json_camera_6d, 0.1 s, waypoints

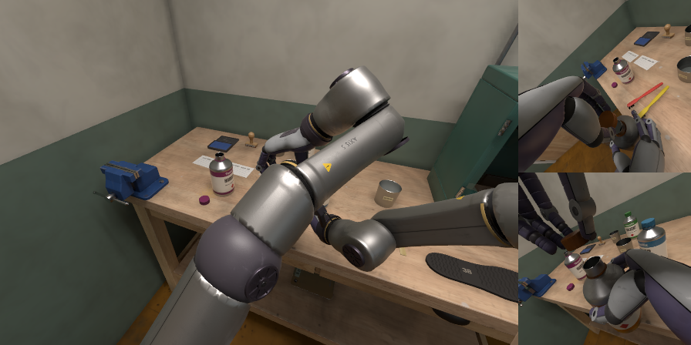R 45 113 619, -83 26 50, 30 -55 78, 75, tips 17 11 137, 28 107 139, 6 98 138, -16 101 134. L 57 13 549, -1 81 59, 86 30 -41, 31, tips 16 -26 137, 24 -73 138, 5 -73 138, -13 -68 134. Camera 580, 0 -81 -59
{"right": {"position": [0.045, 0.113, 0.619], "rotation": [-0.476, -0.793, -0.380, 0.301, -0.553, 0.777], "gripper": 0.075, "thumb": [0.017, 0.011, 0.137], "index": [0.028, 0.107, 0.139], "middle": [0.006, 0.098, 0.138], "ring": [-0.016, 0.101, 0.134]}, "left": {"position": [0.057, 0.013, 0.549], "rotation": [0.508, -0.501, 0.701, 0.861, 0.305, -0.407], "gripper": 0.031, "thumb": [0.016, -0.026, 0.137], "index": [0.024, -0.073, 0.138], "middle": [0.005, -0.073, 0.138], "ring": [-0.013, -0.068, 0.134]}}

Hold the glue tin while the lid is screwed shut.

{"right": {"position": [0.046, 0.112, 0.619], "rotation": [-0.478, -0.792, -0.379, 0.301, -0.553, 0.777], "gripper": 0.060, "thumb": [0.020, 0.045, 0.131], "index": [0.029, 0.096, 0.141], "middle": [0.005, 0.085, 0.136], "ring": [-0.016, 0.095, 0.134]}, "left": {"position": [0.058, 0.036, 0.563], "rotation": [0.508, -0.501, 0.701, 0.861, 0.305, -0.407], "gripper": 0.016, "thumb": [0.017, -0.038, 0.134], "index": [0.023, -0.063, 0.135], "middle": [0.005, -0.068, 0.136], "ring": [-0.014, -0.069, 0.134]}}
